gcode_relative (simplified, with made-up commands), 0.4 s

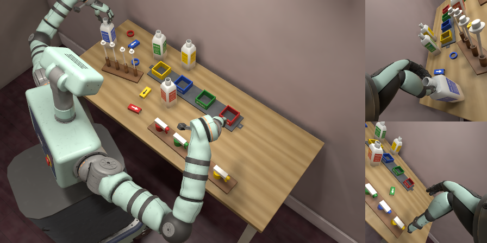R 471 -300 331, 0 0 -100, 91 42 0, 81, tips 13 -10 103, 18 89 104, 3 90 105. L 429 556 168, 0 0 -100, -87 50 0, 18, tips 13 -25 104, 20 -54 104, 6 -56 105. Base. Camera 75 -755 1385, 27 45 -85, 86 -51 0

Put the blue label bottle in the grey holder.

T2 G91 G1 X9.5 Y-22.7 Z34.0 A0.0 B0.1 C5.5 S3.2
T2 M100 (thumb) 0.0 1.8 0.6
T2 M100 (index) 0.4 -1.8 1.1
T2 M100 (middle) 0.0 -1.2 0.4
